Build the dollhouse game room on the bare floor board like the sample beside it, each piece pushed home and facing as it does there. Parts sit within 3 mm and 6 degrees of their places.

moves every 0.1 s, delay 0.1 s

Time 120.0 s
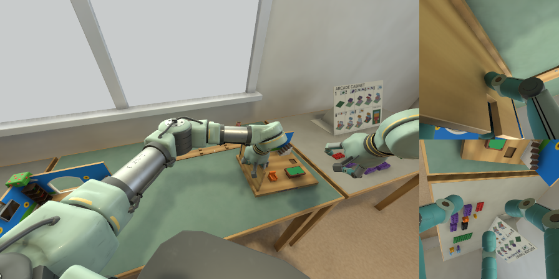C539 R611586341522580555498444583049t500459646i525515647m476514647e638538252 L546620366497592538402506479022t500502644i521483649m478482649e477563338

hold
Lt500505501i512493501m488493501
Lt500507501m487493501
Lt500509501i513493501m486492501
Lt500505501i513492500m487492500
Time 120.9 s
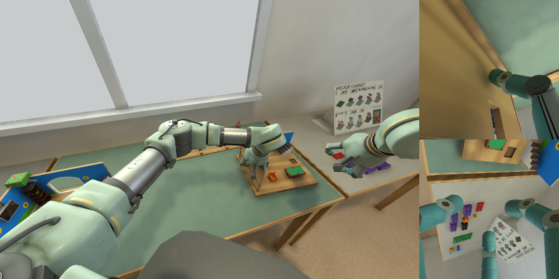C539 R611586341522581555498444583049t500459646i525515647m476514647e638538251 L545622365497593537402505479055t500507645i541472649m459471650e477564338

hold
L499499499t500499500
L499499499t500498500
hold
Lt500498500
hold
Lt500499499
L498499499t500500499i500501500
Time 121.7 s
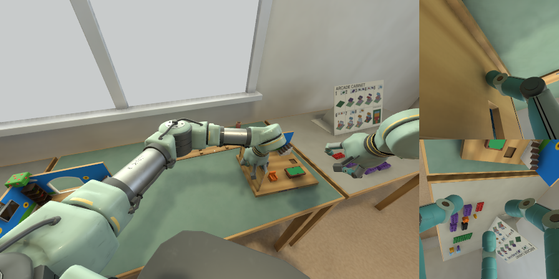C539 R611586341522581555498444583049t500459646i525515647m476514647e638538251 L545622365497593537402505479054t500504645i543474647m457474647e477564338

L496497498t500501499
L496489496t500502500i500501501
L497477494
L499462491t500499500
L501449488
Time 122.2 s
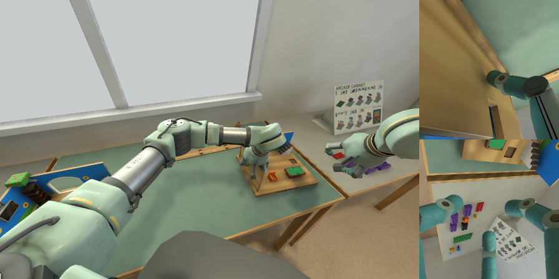C539 R611586341522581555498444583049t500459646i525515647m476514647e638538251 L545620364497593537402505479055t500506645i543475648m457474647e476563338

L500439486i500500499m500501500
L496435486501502499500m499501500
L477449496505508499500
L456469507508513498500
